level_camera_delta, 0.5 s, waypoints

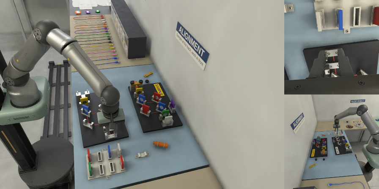R -91 755 568, 0 100 0, -96 0 -28, 22. Base. Camera 869, 4 67 74, 100 -7 0

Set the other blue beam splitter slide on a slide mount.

R492516440500502500500 B500500500
